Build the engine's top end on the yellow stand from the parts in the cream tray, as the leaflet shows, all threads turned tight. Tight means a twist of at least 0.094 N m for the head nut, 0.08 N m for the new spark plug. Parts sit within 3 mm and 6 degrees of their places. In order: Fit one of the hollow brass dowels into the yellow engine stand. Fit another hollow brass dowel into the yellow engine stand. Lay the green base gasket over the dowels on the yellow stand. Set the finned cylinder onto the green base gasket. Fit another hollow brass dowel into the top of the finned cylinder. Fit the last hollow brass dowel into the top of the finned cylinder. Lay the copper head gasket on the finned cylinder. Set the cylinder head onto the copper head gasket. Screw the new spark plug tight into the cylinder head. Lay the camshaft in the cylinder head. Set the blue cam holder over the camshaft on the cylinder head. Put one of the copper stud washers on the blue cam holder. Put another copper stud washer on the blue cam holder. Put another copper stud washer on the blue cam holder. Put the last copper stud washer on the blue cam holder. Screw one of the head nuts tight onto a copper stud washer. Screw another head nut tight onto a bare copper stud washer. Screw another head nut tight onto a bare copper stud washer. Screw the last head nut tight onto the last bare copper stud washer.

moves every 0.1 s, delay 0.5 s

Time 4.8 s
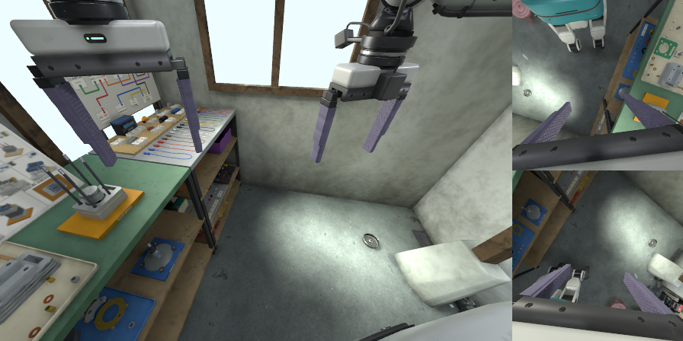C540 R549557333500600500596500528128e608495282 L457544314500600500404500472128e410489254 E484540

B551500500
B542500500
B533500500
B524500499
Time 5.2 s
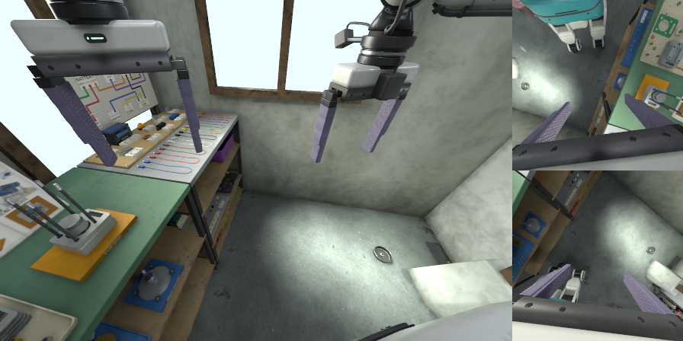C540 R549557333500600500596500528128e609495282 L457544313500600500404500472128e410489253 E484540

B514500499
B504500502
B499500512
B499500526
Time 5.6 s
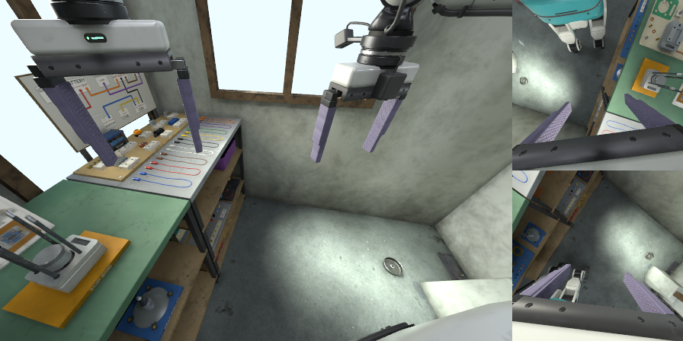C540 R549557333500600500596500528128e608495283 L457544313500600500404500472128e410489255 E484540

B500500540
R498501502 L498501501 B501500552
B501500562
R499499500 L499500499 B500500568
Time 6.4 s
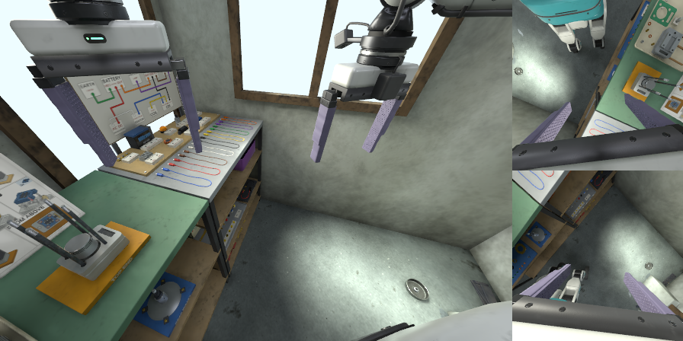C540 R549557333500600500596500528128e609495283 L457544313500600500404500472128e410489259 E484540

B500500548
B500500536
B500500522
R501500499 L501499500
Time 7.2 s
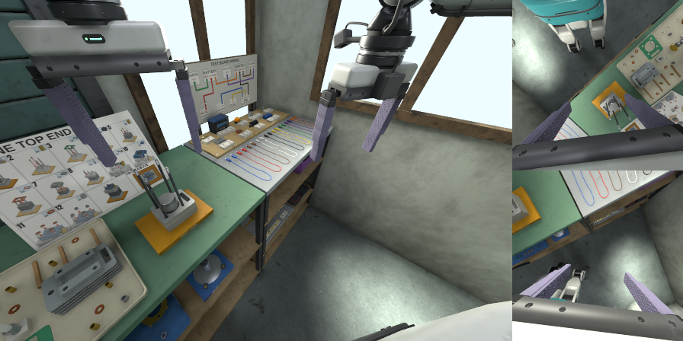C540 R549556333500600500596500528128e608495285 L457544313500600500404500472128e410489258 E484540

hold
hold
hold
E511500
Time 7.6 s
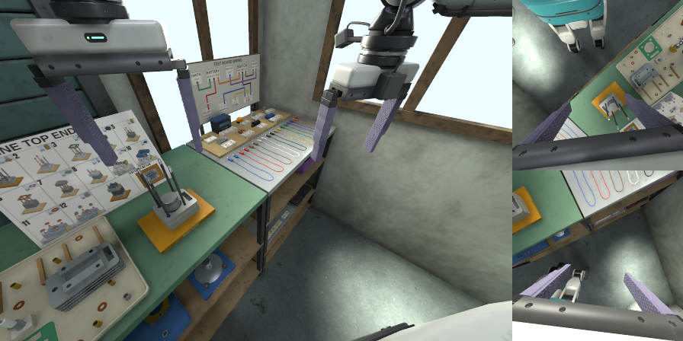C540 R549557333500600500596500528128e607495285 L458544314500600500404500472128e409489257 E484540

E537501
E571503
E603504
E623505
E630505
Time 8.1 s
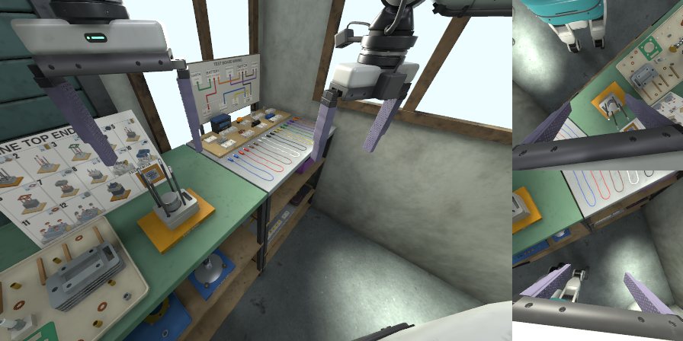C540 R550556333500600500596500528128e608495285 L458544314500600500404500472128e410489257 E484540

E620505
E595504
E559502
hold
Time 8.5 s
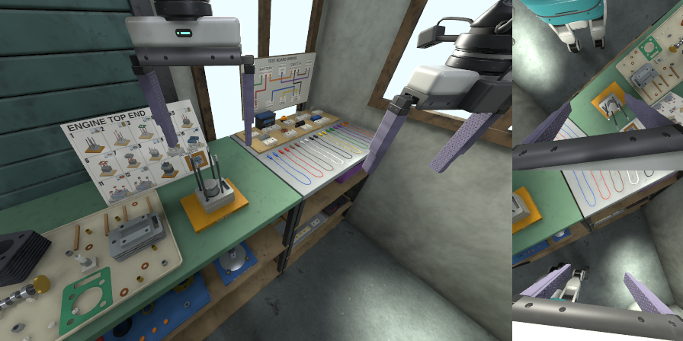C541 R579556312500600500600500497128e619495249 L486544323500600500400500503128e422489284 E502541

hold
hold
hold
hold
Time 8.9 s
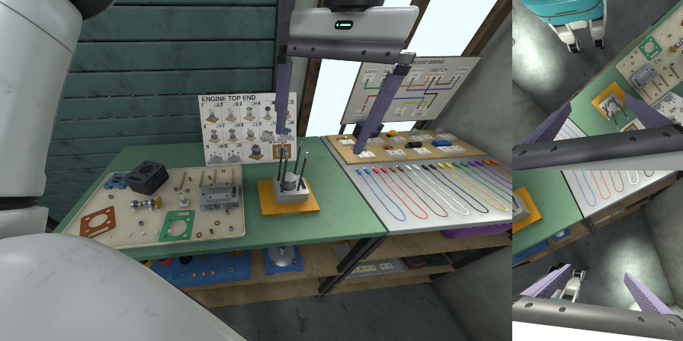C542 R608556266500600500586500449128e614495191 L531543319500600500413500550128e457489315 E530542

hold
L493507507500494499460
L485515514499489498460
L479520520498485497460
L476523523498482497500
L476524524498481498500e469510509
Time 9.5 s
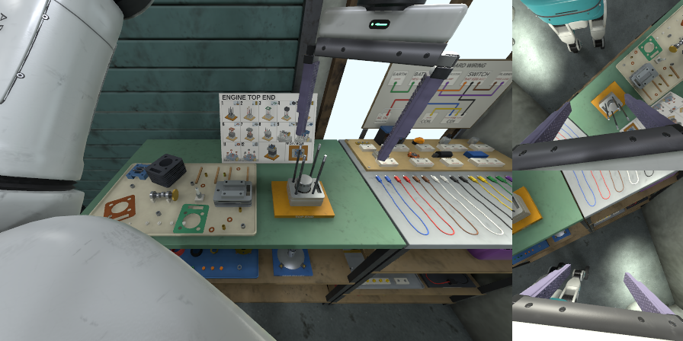C542 R610556259500600500583500444128e611495184 L536543317500600500417500556128e462489318 E534542

L476523523498482498460
L476523523498482498460
L475524524498481498460
L475524524498481498474
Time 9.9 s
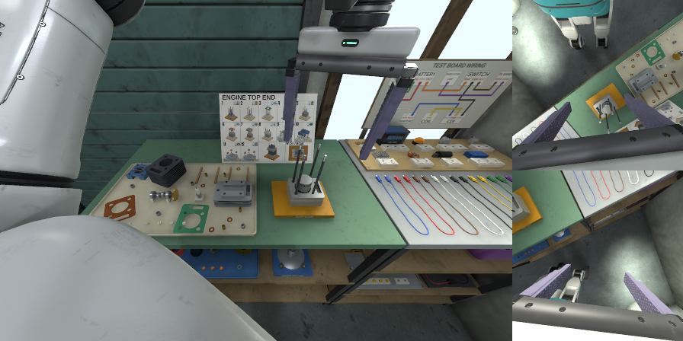C542 R610556259500600500583500444128e611495184 L531549322503600499410503543128e454491322 E534542

L476524523498482498500e473513502
L476524524497482498500e475513501
L476523524497482498500
L476523524497481498500
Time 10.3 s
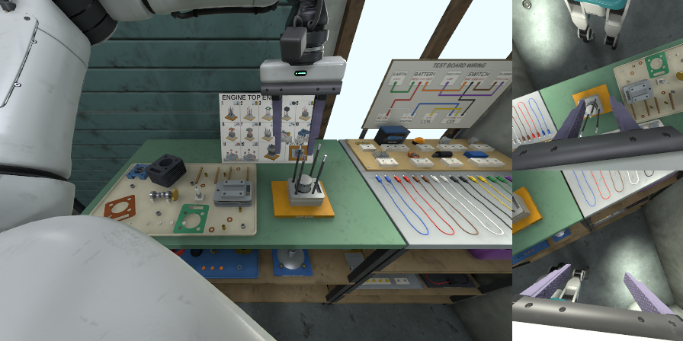C542 R610556259500600500583500444128e611495184 L520559333507600497401508515048e441497326 E534542

L475523523497481498500
L476523523496482498500
L476524524496482498500e481522501
L476524524496482499500e482522500
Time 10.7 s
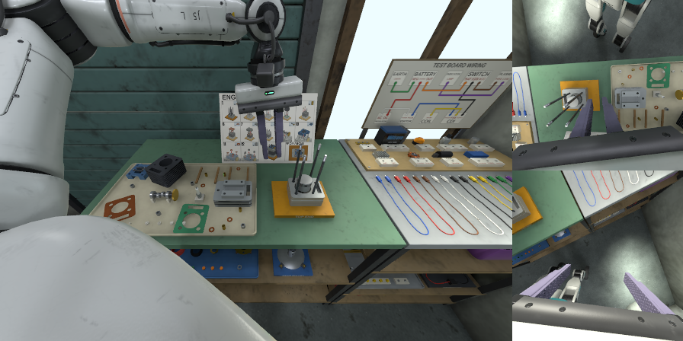C542 R610556259500600500583500444128e611495184 L511569342511599496401511490022e429503327 E534542

L475524524496482499500
L476523524496482498500
L476523524496482498500e486521498
L475524523495482499500e490518499
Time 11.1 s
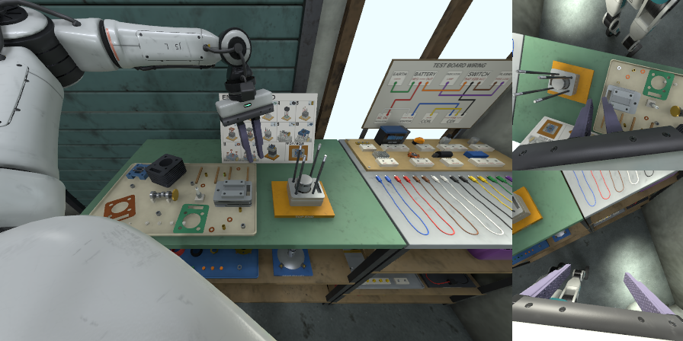C542 R610556259500600500583500444128e611495184 L499580354517598494410513459022e419511327 E534542

L475524523495482499500
L477523524495482499500
L476524523494482499500
L478523522494482499500
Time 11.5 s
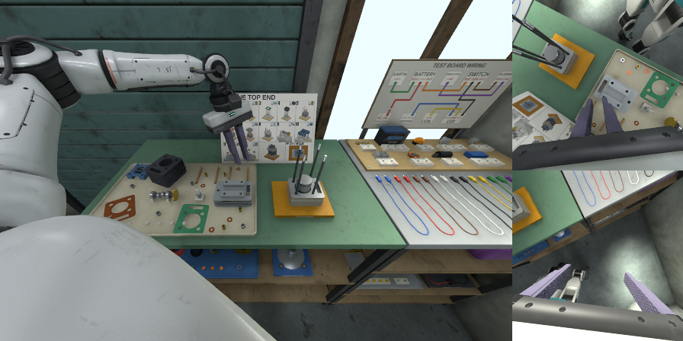C542 R610556259500600500583500444128e611495184 L488591364521597493425511434022e412520327 E534542

L480522519495483499500
L487521513497490499500
L492519508500496500500
L497512504
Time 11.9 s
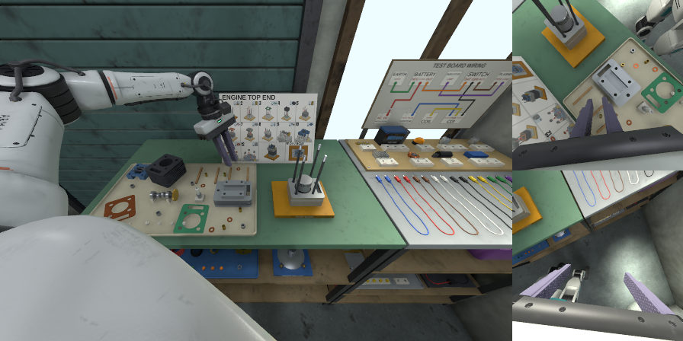C542 R610556259500600500583500444128e611495184 L477602375525596491446506416022e408527327 E534542

hold
L500500500500500500500
hold
hold
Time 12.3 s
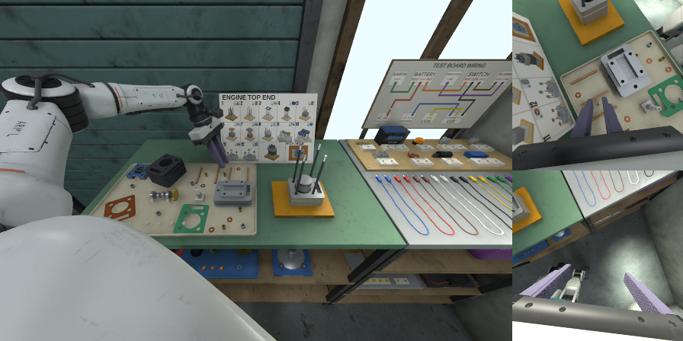C542 R610556259500600500583500444128e611495184 L468612383529595489467500406022e409531328 E534542

hold
hold
L501504500500492500500
L501509500500484500500
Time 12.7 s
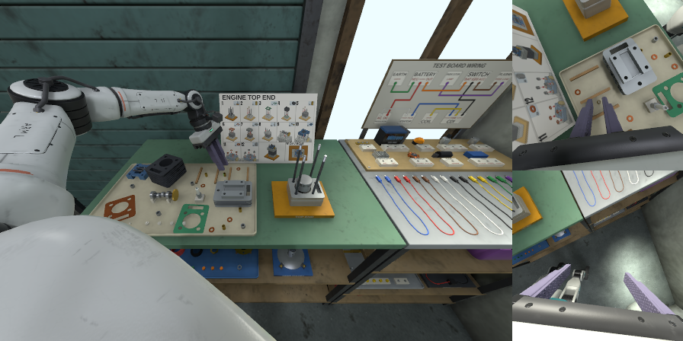C542 R610556259500600500583500444128e611495184 L467615384529595490468500405022e410532328 E534542

L501512499500483500500
L501513499500485499500
L500515500500491500500
L500515500
L500509500
L500503500
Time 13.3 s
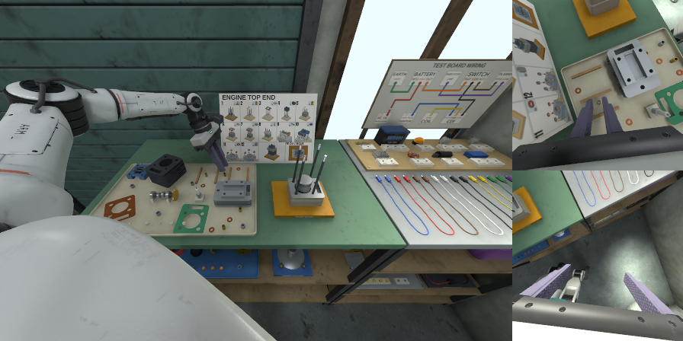C542 R610556259500600500583500444128e611495184 L468617384530595494480500402022e408533327 E534542

hold
L500500500500500500478
hold
hold
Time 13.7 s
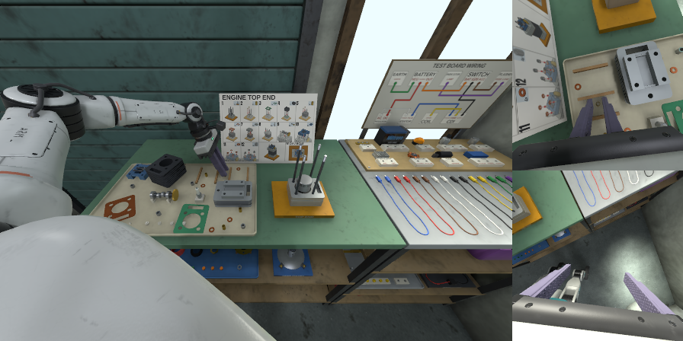C542 R610556259500600500583500444128e611495184 L468622383531595498494500400022e407534327 E534542

hold
hold
hold
hold
hold
